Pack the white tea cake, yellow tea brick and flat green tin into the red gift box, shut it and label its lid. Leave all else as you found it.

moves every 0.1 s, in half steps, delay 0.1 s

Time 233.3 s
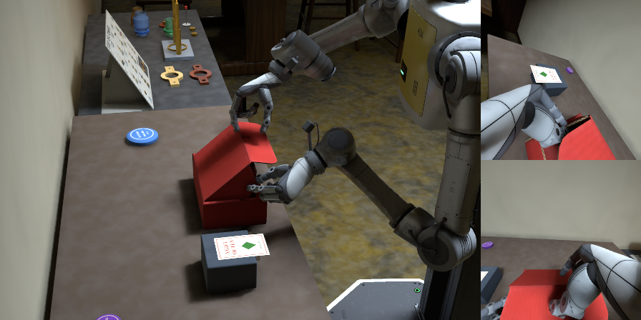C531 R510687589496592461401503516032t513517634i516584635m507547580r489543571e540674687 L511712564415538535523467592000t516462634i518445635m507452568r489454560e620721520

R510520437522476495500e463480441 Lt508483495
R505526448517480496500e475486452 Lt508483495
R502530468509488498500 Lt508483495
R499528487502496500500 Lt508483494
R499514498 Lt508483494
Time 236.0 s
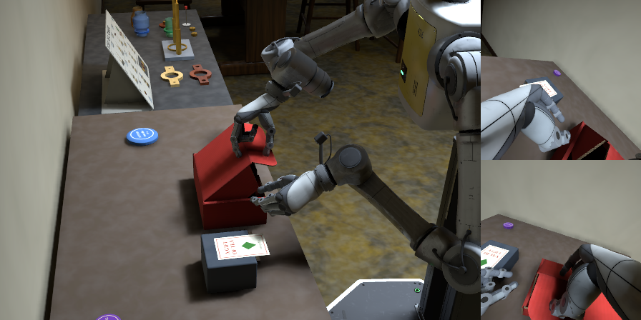C531 R511695578504596473400504502032t513518633i516584635m507547580r489543571e535673676 L513709549429544555553482583008t516467634i517432636m507454578r489456571e622708484

L469500484483534504500e466444423
L470502482483534504500e463440427
L469502484484534504500e462438432
Rt500499500 L469502486485534502500
L468502488483534502500
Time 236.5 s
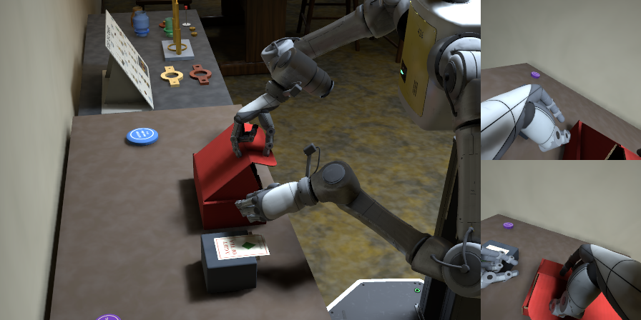C531 R511695578504596473400504502032t513518634i516584635m507547580r489543571e535673676 L506710546445550567575495566008t516467634i517432636m507453580r489456571e614695468

Ri501499501 L466504489483534504500
L465506491483534504500
L464506495483534504500
L461508498483532504500
Ri500499500 L458508502483532504500
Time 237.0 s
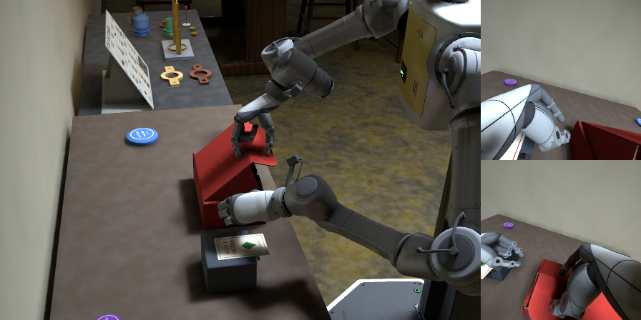C531 R511695578503596473400504502032t513517634i517584636m507547580r489543571e535673676 L497712543466560572592505539008t516467634i517432636m507453580r489456571e602679457

L460508504483534504500
Ri499499499 L459510508483534504500
L455510513483534504500
L451512521483534502500
L450514524483534502500
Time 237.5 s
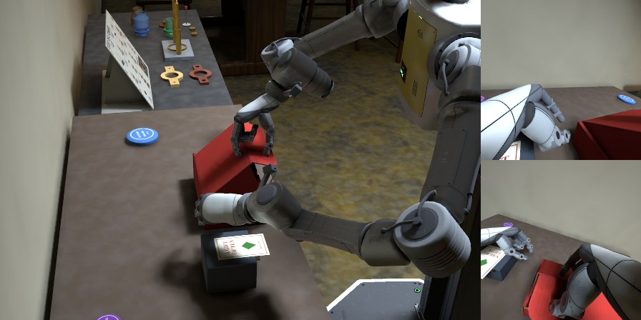C531 R511695578503596473400504502032t513517634i516584635m507547580r489543571e535673676 L486716544486571569599513506008t516467634i517432636m507453580r489456571e583664455

L451514529483532504500
Rt500501500 L455512532484528504500
L466508526487520503500
L479504517491514502500
L491500510
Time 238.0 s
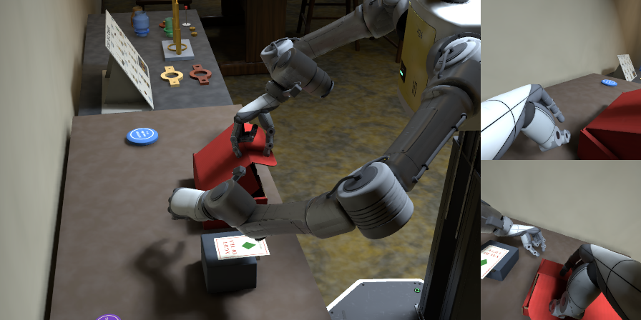C531 R511695578504596473400504501033t513517634i516584635m507547580r489543571e535673676 L473721551503580561596514477008t516467634i517432636m507453580r489456571e559651464

hold
hold
L502498500
L501498502i500502500
Ri500498501 L505502514t501496500i501505500
L510506525498500500500i501505500
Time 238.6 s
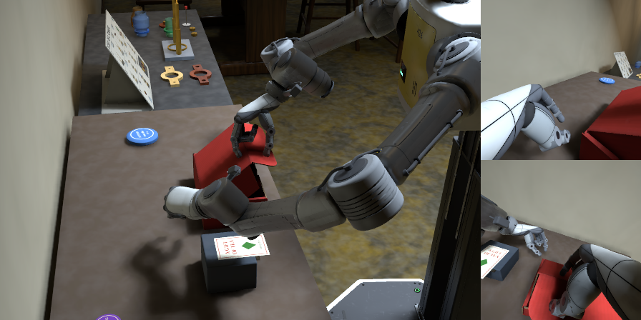C531 R511695578504596473400504501032t513517634i516584635m507547580r489543571e535673676 L472721552504580559596514474007t516467634i517433636m507453580r489456571e556650466

R503502503501502504500 L514510533i501506500
R505504503501504511500i501499500 L516510533t500497500i500505500
R505508503501508521500 L516506525t500497501i500505500
R505512503501510529500 L515500514t500497501i500506500
R503516503500510531500 Lt501496500
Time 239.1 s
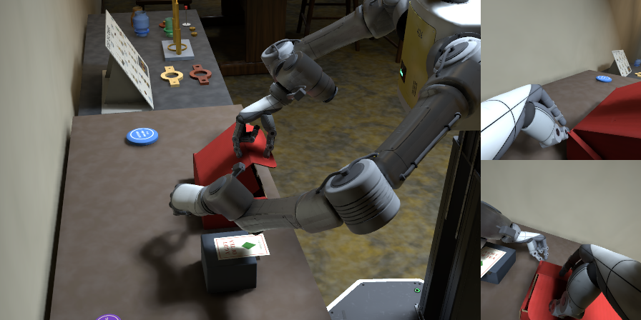C531 R511697578492596474400493506032t513517634i517583636m507547580r489543571e537676675 L475724559504581559596514474000t517460634i517442636m507453580r489456571e556653467

R498520501501510527500e506512493 L505498503t501495500
R492522500501506519500i499501500 Lt500496499i501505499
R486524498501504513500 Lt501486495i502514495m500500498r500500498
R487528501500502508500 Lt501493498i501507498m500500496r500500497
R492530500499502506500 Lt500496499i501505499r500500497
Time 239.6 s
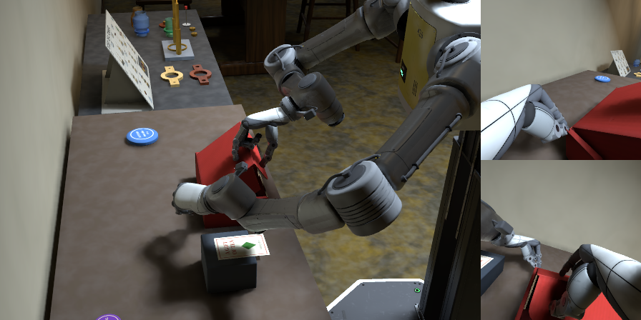C531 R509701578473593476404475511033t513516634i516584636m507547580r489543571e538678674 L476724559504581559596514474000t517457634i518445636m507453579r489456571e557653467

R500530502499504512500t501504500 Lt501497499i501503499m500500497r500500497
R507528504500504516500t501506499 Lm500500497r500500497
R514528503501504519500e511516497 Lr500499498
R515528504502504517500t501507499e510516494
R515524504499504510500t501507500r501500501e511516497
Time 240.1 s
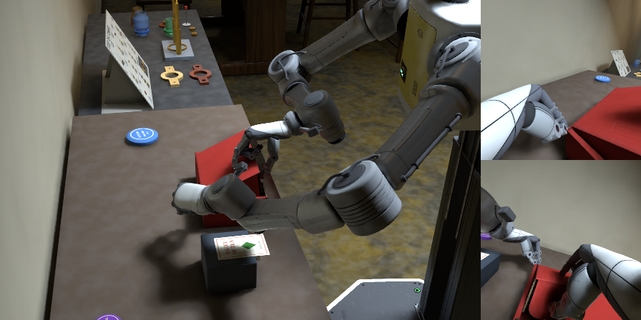C531 R509709579462590477407465514035t513514634i516584636m507547580r489543571e541683674 L476724559504581559596514474000t517456634i518444636m507453574r489456566e557653467

R515520506500502502500t501507500i500500499
R513514505499496489500t501508500m499499500
R509508506498494477500t500504500i500493499r500500499
R506508508498492468500t500503500i501486499m500500498r499500497 Lt501498499
R509512506498492467500t500503499i501488499m501500497e496486524
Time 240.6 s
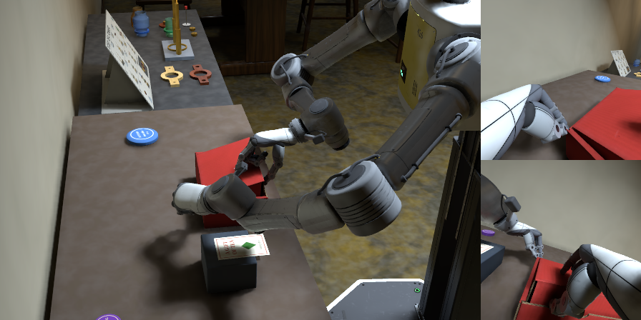C531 R512714579470592476405472512031t513520634i516587635m506547580r490544571e544684676 L476724559504581559596514474000t517457634i518444636m507453574r489455566e557653467

R509514504499492473500t500505499i501491499m501500496r500500497
R507514504498494483500t499497500i499505500m500500502r500500502
R507514504498498491500t499495501i499506501
R505512503501500496500i499506501
R501510502500500498500i499505501
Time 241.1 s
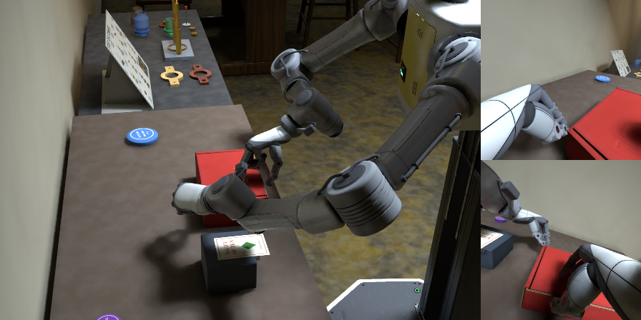C531 R515717580488596473401489507029t513519634i517582635m507547579r489543571e544683679 L476724559504581559596514474000t517457634i518444636m507453574r489455566e557653467

R500504502
hold
Ri500504500 Li501503499
R499502504t501503500i499500500 L502498500t500498499
R499490504t501506500i500495500 L500490494t499503499i499497500m500500502r500500501
R496476509t501505500 L496480483500498502500t498513500i498485501m500500504r500501504
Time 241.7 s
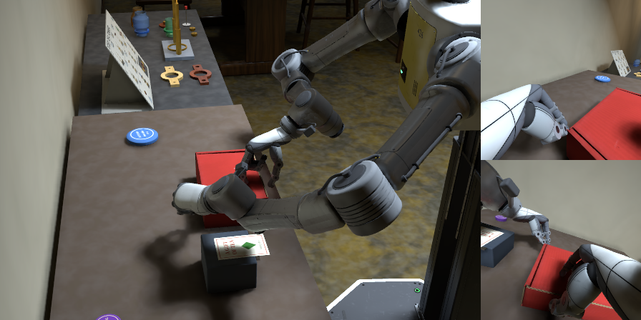C531 R515718580489596474401490507029t514520634i516582636m507547580r489544571e544683680 L476723559504581559596514474000t517458634i519444636m507453574r489455566e557653467

R483458527498498501500t501504500i501494500e488470530 L499464465497496503500t497518500i497478501m500500506r500501505
R469452548498494501500t501504500i500494500e489454557 L512456454497494505500i498482500r500501504
R454460567495492503500e502450581 L541462455492490515500i499491499e557496455
R443472578493488502500i500497499e516448597 L570472462488484522500
R436476581491484504500t501511498i501489498m500500498r500500498e529444604 L578476470488480524500
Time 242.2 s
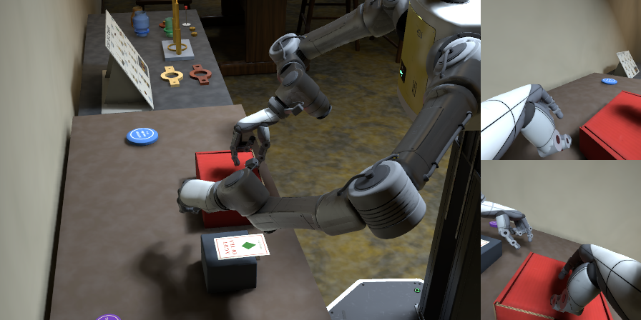C531 R506709592489595471401489503019t514526634i516575636m507547580r489544571e543675691 L480715548494584554596520480022t514475634i516422636m507453580r489457571e564648459

R434478580488480507500t500501500i499500500m499500500r501500500e538442603 L576478476487480526500
R437482577486476507500t500505499i500495499m500500499r500500499e542444593 L573482482487480526500
R442484572486476507500t499496501i499505501m500500501r500500501e540450576 L568484484487480526500t500499500
R457486553488484505500 L565486488487480526500
R475492533493492504500 L561488489487480526500
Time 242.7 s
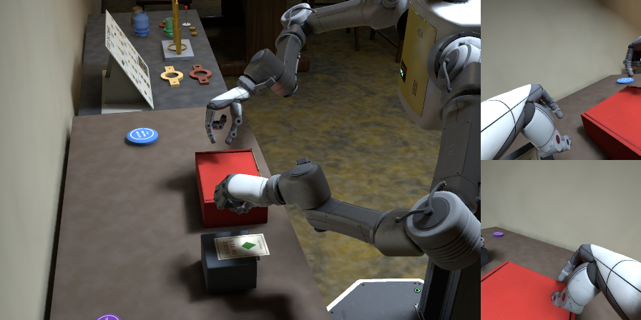C531 R488703612492590458403483484015t515529634i516573635m507547580r489544571e553658719 L500709541462584537590543495022t514475634i516422636m507453580r489457571e592660450

R490496516498496501500 L557492488487480526500
L554496489487480526500e544542507
R500500500 L551500486485480525500e538542512
L547504485485480525500e540546514
L546508483487478526500e543550519
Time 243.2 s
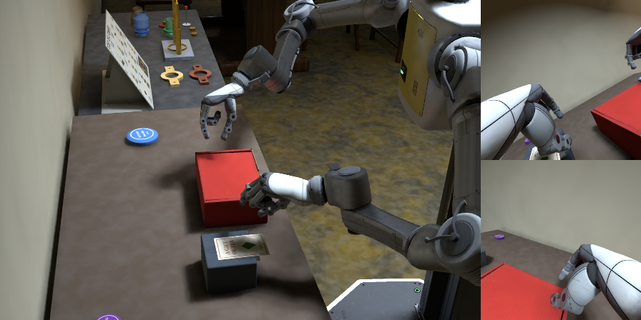C531 R487703614492590457403483482017t515527634i516574636m507547580r489544571e554657720 L513708536437576517577563504022t514475634i516422636m507453580r489457571e604671452

L544514480487478526500e542548521
L539524475485480525500
L537530468485480525500
L536534466487480526500
L530536464488482522500
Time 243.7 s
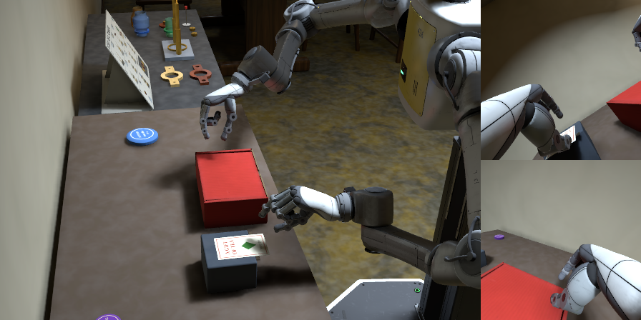C531 R487703614492590457403483482017t515527634i516574636m507547580r489544571e554657720 L522712528421561496561579508022t514475634i516422636m507453580r489457571e614680456

L522530472490486516500
L513520481494492509500
L504510491497496503500
hold
L502498500
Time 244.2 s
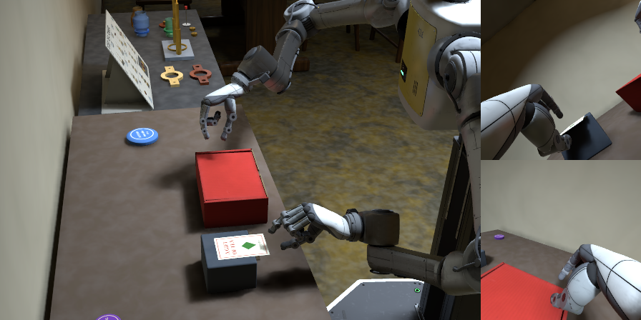C531 R487703614492590457403483482017t515527634i516574636m507547580r489544571e554657720 L526718522416552485551586508022t514475634i516422636m507453580r489457571e620685459

hold
hold
hold
L492504498501500502500t500498500i500503500
L481510495t501497500i500504500
L470510494i500504500e475502502
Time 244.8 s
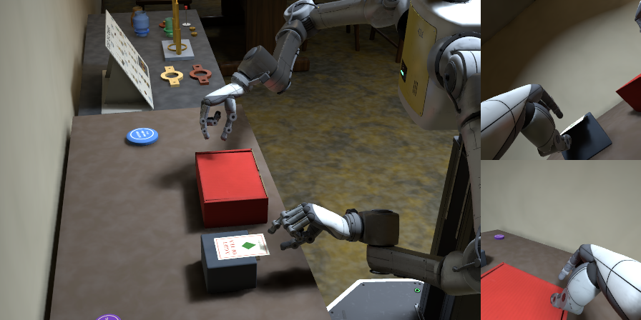C531 R487703614492590457403482482017t515527634i516574636m507547580r489544571e554657720 L525719521415551485550586508020t515474634i516423636m507453580r489457571e619685459

L467508494500500502500t501497500i500504500
L470504494i500504500
L478500496t500497500i500504500
L490498498i500504500
L498498500t500497500i500504500
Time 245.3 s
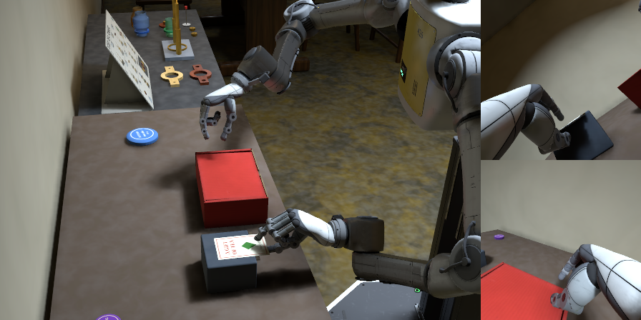C531 R487703614492590457403483482017t515527634i516574636m507547580r489544571e554657720 L517721520415550485550586508013t515470634i516429636m507453580r489457571e614686460

Lt500497500i500505500
Li500505500
Lt501497500i501505500
Li501505500
Lt501497501i501505500
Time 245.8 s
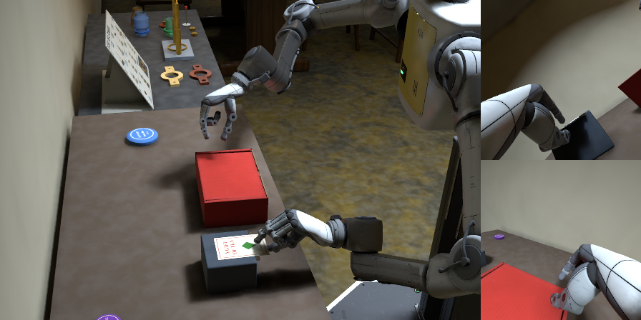C531 R487703614492590457403483482017t515527634i516574636m507547580r489544571e554657720 L516721520415550485550586508006t516467634i517436636m507453580r489457571e614686460

Lt500497501i500505500
Lt501496500i501505499
Lt501494500
Lt501494500
L502496500i499500500
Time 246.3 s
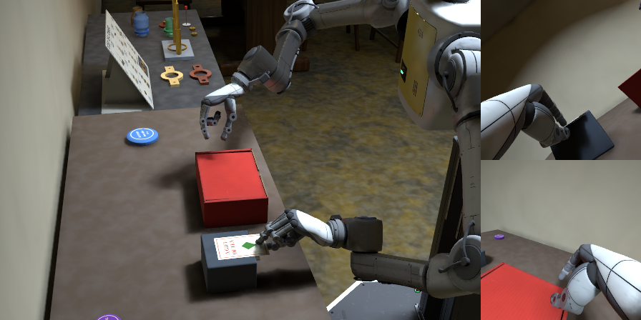C531 R487703614492590457403483482017t515527634i516574636m507547580r489544571e554657720 L517721520415550485550586508000t517461635i518443636m507453580r489457571e614686460

L504488501t501493499
L508478502t500495498i500504499
L514462503501502502500t501492497i502510496m500500498r500499498
L521448505500502506500t501488495i503516493m500500496r500500497
L524440504498500508500t501488495r500500497e503482486
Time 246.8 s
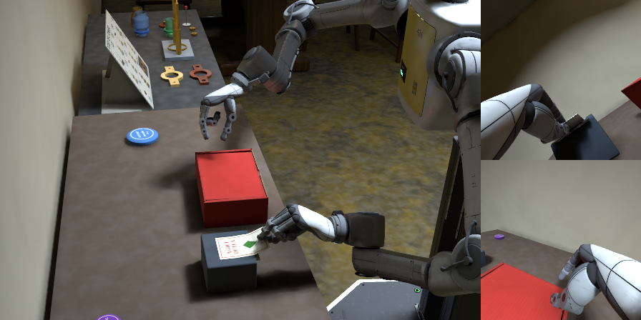C531 R487703614492590457403483482017t515527634i516574636m507547580r489544571e554657720 L518714520414549486549587508000t517456634i518444635m507453579r489456570e616683458

L521438505498498508500t500488496i502513495m500500497r500500497e501484488
L516438517499500506500t500488496m500500497r500500497e497492495
L510442532499500506500t500489496m500500497r500500497e492508506
L499460553500500506500t500489496m500500497r500499497e478538529
L487482573t500489496m500500497r500499497e466560551
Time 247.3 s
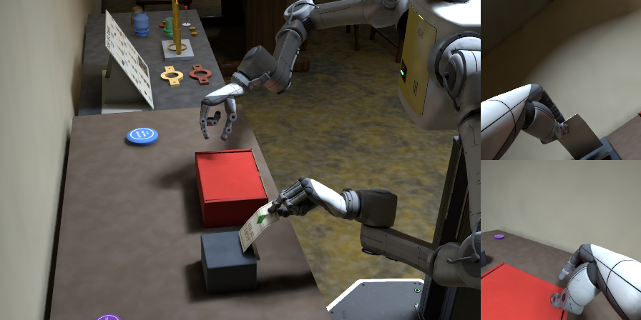C531 R487703614492590457403483482017t515527634i516574636m507547580r489544571e554657720 L522699524412545485545589507000t518456634i518444635m507453574r489456566e615681457

L479494583500502502500t500488496m500500497r500499497e459566562
L476498585t500488496m500500497r500499497e456562567
L479500583t500489496m500499497e455556571
L479500583t500489496r500499499e456550573
L478500585t500489496r500499499e458546576
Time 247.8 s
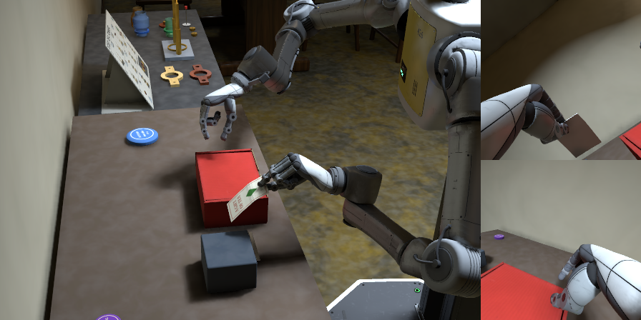C531 R487703614492590457403483482017t515527634i516574636m507547580r489544571e554657720 L517697546411543485543590507000t517456634i518444635m507452569r489455561e605698474

L477500583t500489496e458540576
L477500583t500489496e458534576
L479500583500504498500t500489496e460528576
L479498583t500489496e462524577
L477498581t500489496i503513495e464518577
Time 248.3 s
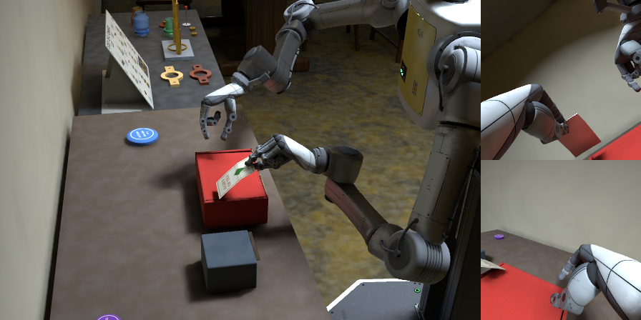C531 R487703614492590457403483482017t515527634i516574636m507547580r489544571e554657720 L510698569411544486543590507000t517456634i518444635m507452568r489454560e593709496

L477500581t500489496e464514577
L481500576t500489496e467510572
L485498558t499489496
L491498537t500489496i500513494
L498498516t500489496
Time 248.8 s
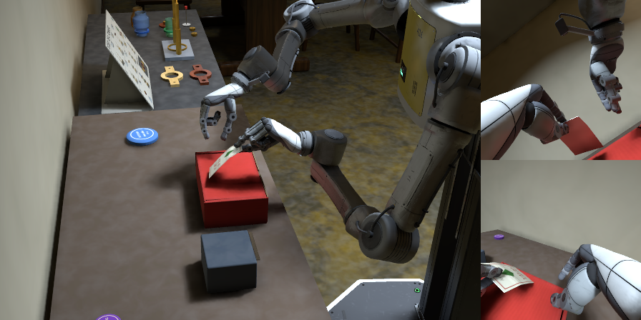C531 R487703614492590457403483482017t515527634i516574636m507547580r489544571e554657720 L503698591411544487543590506000t518456634i521445635m507452568r489454560e584713518

L501498502t500489496
Lt500488496
Lt500488496
Lt500488496
Lt500488496
L503498497t500488496
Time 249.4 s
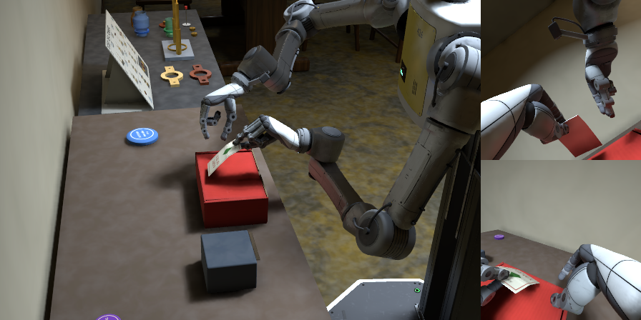C531 R487703614492590457403482482017t515527634i516574636m507547580r489544571e554657720 L503698593411544487544590506000t517456634i519445635m507452568r489454560e584713518

Lt500488496
L503498497t500488496
Lt500488496
Lt500488496
Lt500488496
R500500492 L502506499t500489496
R496502483500500502500 L502518500t500489496
R492506467 L504528501t500488496
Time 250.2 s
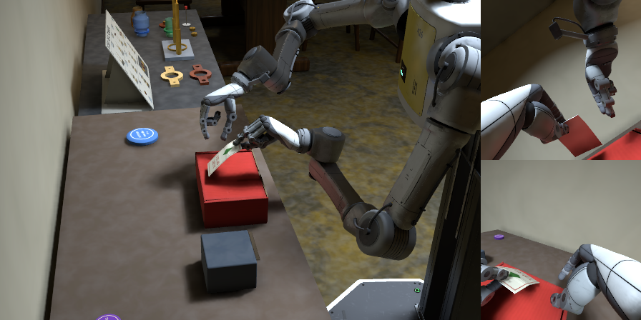C531 R487703613492590457403483482017t515527634i516574636m507547580r489544571e554657720 L503699592411544487544590506000t517456634i519445635m507452568r489454560e584713518

R488510451497502503500 L510536502t500488496
R486512443 L514538502t500489496
R486514443499502504500e472530447 L515536500t500489496
R487516445499502504500e476528450 L515532500t500489496
R494520449e483532452 L515528500t500489496
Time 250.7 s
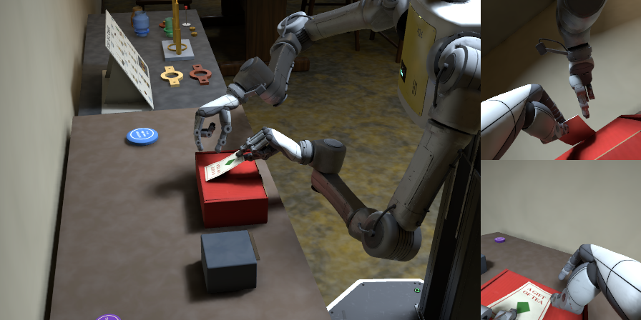C531 R482707600489589455403480484017t515527634i516574636m507547580r489544571e547666707 L505709593411544487543590506000t517456634i519445635m507452568r489454560e589715518

R503526457500502502500e491532461 L510518501t500488496
R506528467e500532469 L504508499t500488496
R508526477 Lt500489496
R505522487 Lt500489496
R503518495 L502498500500500502500t500489496
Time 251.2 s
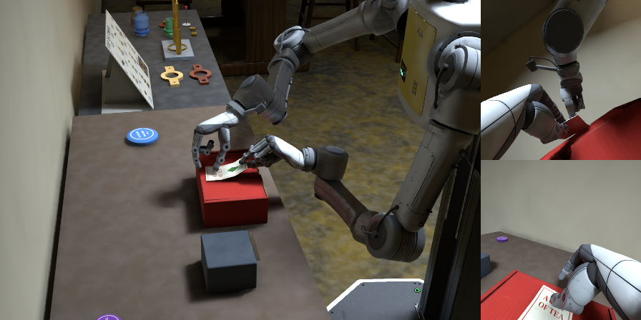C531 R482713591488588455403479485017t515527634i516574636m507547580r489544571e547673700 L507713593411544487543590506000t517456634i519445635m507452568r489454560e590715518

R502514499 Lt500489496
R502514499 Lt500488496
Lt500488496
Rt499497501 Lt500488496
Rt499496501 Lt500488496
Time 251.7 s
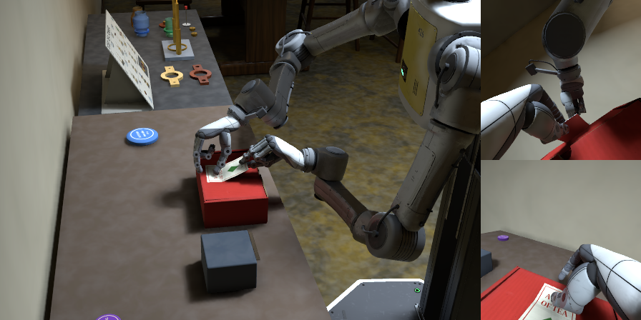C531 R483715590488588455404479484015t515530634i516574636m507547580r489544571e547675699 L507713593411543487543590506000t517456634i519445635m507452568r489454560e589715518

Lt500488496
Rt499495501 L500496498t500494498i501507498
L500496498500500498500t500500499i500501500
Rt499494501 L500496498501500496500t500501500i500499500
L500496498501500496500
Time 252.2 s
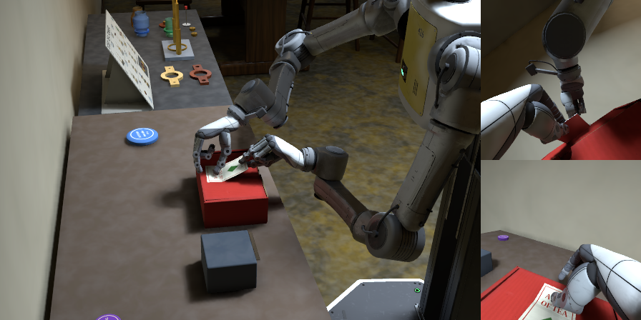C531 R483715590488588455403479484015t515529634i516574636m507547580r489544571e547675699 L507712593411544487543590506000t517457634i518444635m507452568r489454560e589715518

Rt499494501 L500494498501500494500t500501500i500499500
Rt499493501 L500494498500500492500i500498500
L500496498502500486500t499505500i499495500m500500501r500500501e498500500
L500496498503500482500t499508500i499492500m500500502r500502505
Rt499492502 L502496499504500478500t499508500i499493500m500501507r500503507
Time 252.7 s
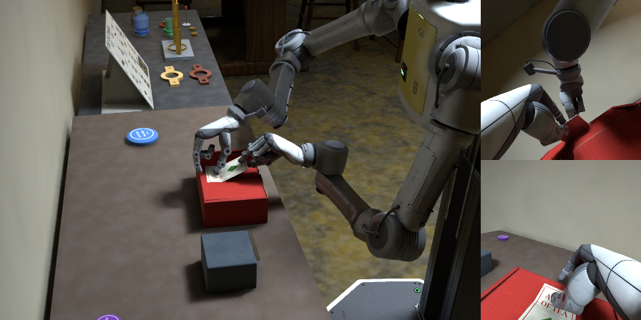C531 R483715590488588455403479484015t515529633i516574636m507547580r489544571e547675699 L506712593415551488550586507000t517460634i518442635m507452568r489454560e590715519

L504496499504500478500t499506500m500501505r500503507
L506496500504500478500m500503505r500501506
L508496500504500476500i499499500m500502504
L508494500504500478500
Rt499493501 L510494501503500480500t500501500m499500502r500500501
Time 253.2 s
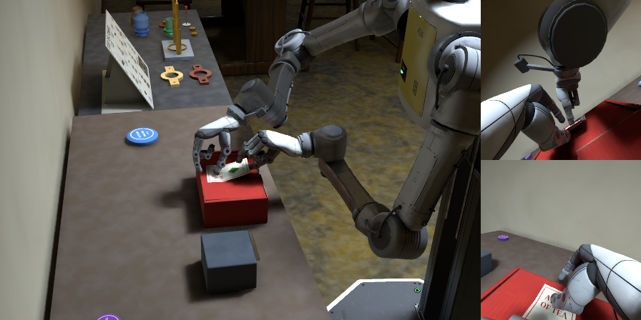C531 R483715590488588455403479484017t515527634i516574636m507547580r489544571e547674699 L507713593429569490569572510006t516467634i517434635m507455577r489457570e592717522

L514494502502500484500t500501500m499499502
L516494502501500490500t500501500
L514494502
L508498500t500499500m500499502
hold
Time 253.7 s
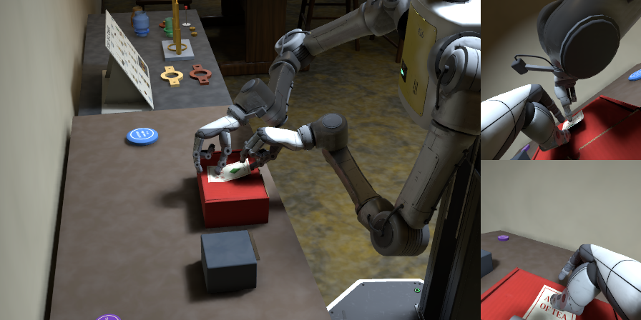C531 R483715590488588455403479485017t515527634i516574636m507547580r489544571e547675699 L510712594436576491575565511007t516467634i517434635m507454579r489457571e594718525

Lm500499501
hold
hold
Rt499495502
L498500500
hold
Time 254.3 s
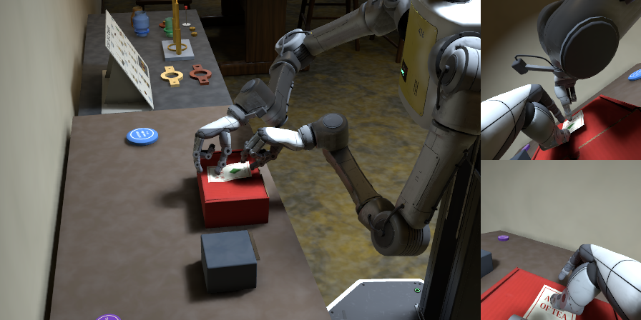C531 R483715590488588455403479485018t515527634i516574636m507547580r489544571e547674699 L510712594436576491575565511006t516465634i517434635m507453580r489457571e594718525

hold
Rt499494500
hold
L502500499
L513500499
R500512500 L523496498e508502494
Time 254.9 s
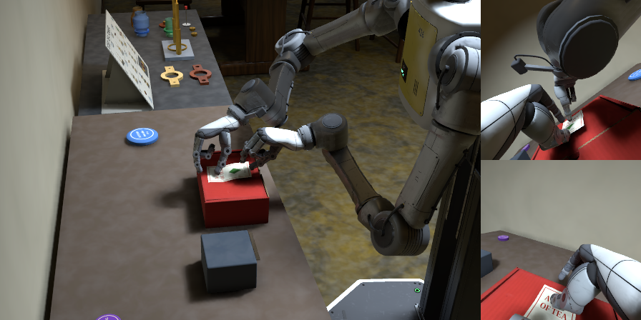C531 R483715590488588455403479484017t515527634i516574636m507547580r489544571e547674699 L509712594436576491575565511006t516465634i517434635m507453580r489457571e594718525

R504500501t499495501 L531488485e512502485
R510488502500500500500 L535478470e519502474
R528480503502500492500 L529466450e518498461
R548478506503500482500t500501500 L521456435e513494450
R560490507505498474500t501504499 L516454428500500500500e508490446
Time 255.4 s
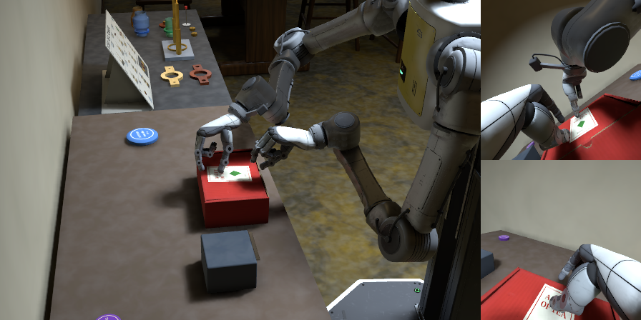C531 R485713591491589455403482485022t514522635i516574636m507547580r489544571e546673700 L517708588436576491575565511006t516465634i517434635m507453580r489457571e598718519

R560504507505498472500 L514454427e508488446
R546516506504500478500 L512458431e509488449
R528522503501500488500t500501500 L512462439e508488454
R514524502501500494500t500501500 L509470455e505490466
R508522500 L507480473e501492480
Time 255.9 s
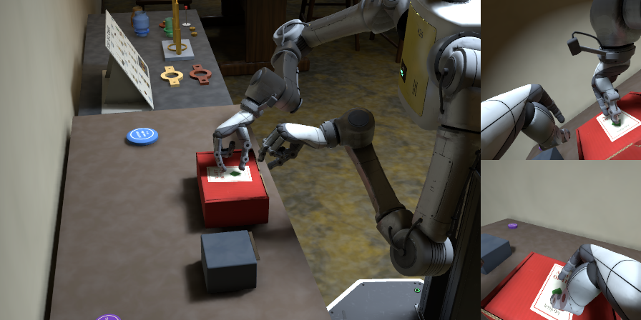C531 R499716593509590458401502484018t515527634i516574636m507547580r489544571e546669703 L520695568436576491576564511006t516465634i517434635m507453580r489457571e601714503

L503492486e501496490
R504512499 Le499500498
R504512499500500500500
R504512499500500502500
R504512499501500502500
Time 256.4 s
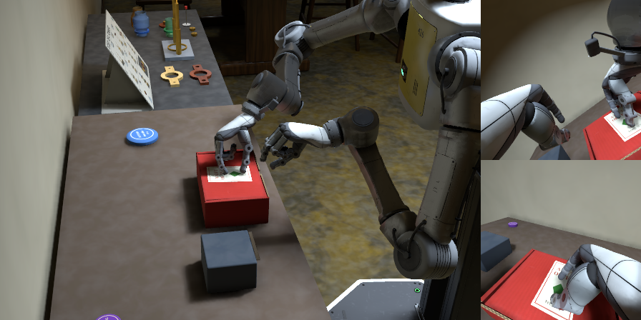C531 R499717593507590458401501484017t515527634i517574635m507547580r489544571e547670703 L521694565436576491576565511006t516465634i517434635m507453580r489457571e602714502

R504512499501500502500
R504512499
R502512499500500500500
hold
hold
R502500500t499495500i499504500 L502494490t499504500i499495500
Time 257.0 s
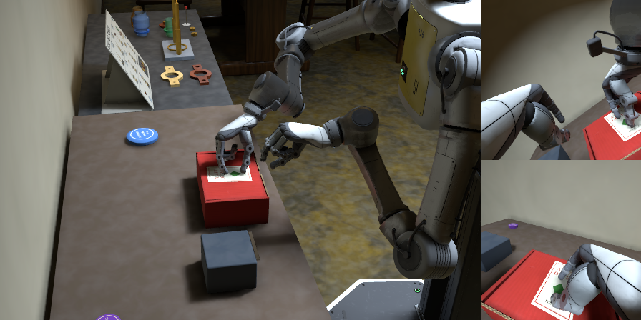C531 R499717593505590457401498484017t515528634i516574635m507547580r489544571e548671704 L521694565436576491576565511006t516465634i517434635m507453580r489457571e601714502

R503486505t498491500i499509500 L503488480t499508500i500492500
R503464513t498487500i500514500 L507480463t498510500i499489500
R503446528t498489500i500511500e494456530 L511472449t498511500i500489500
R504444550t498490500i500509500e506444549 L513470441t498511500i500489500
R504450573t498491500i500508500e524440566 L510470445500500500500t498511500i500489500
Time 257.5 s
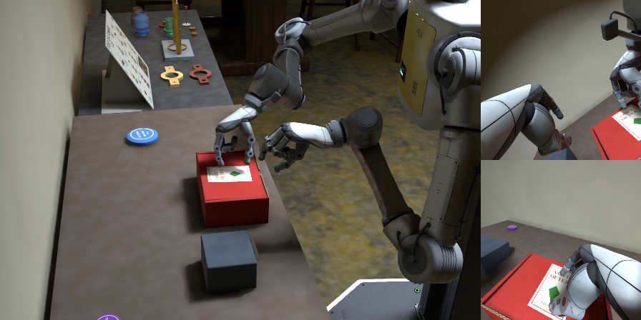C531 R500710596505590458401498484036t513515634i516587636m507547580r489544571e547666707 L522690558436576491576565511022t514476634i516423635m507453580r489457571e603712496

R505456584t499493500i500507500e537438573 L507476465500502500500e555516518
R504458588 L506486477500500500500e596550584
R506458590 L506494485e572538572
R506458588
R504462580 L501502496500498502500
